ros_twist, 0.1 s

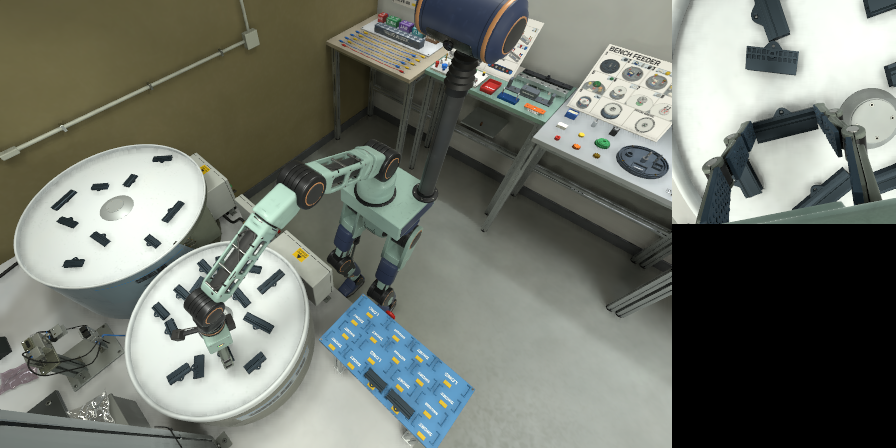R 729 22 32, 17 -4 -98, -22 -97 0, 78. Base. Camera 657 446 1011, -40 -41 -82, -70 72 -3

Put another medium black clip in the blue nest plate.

twist: {linear: {x: -0.053, y: 0.054, z: 0.077}, angular: {x: 0.00, y: 0.00, z: 0.00}}
gripper: {position: 0.073}
cmd_vel: {linear: {x: 0.000, y: 0.000}, angular: {z: 0.00}}
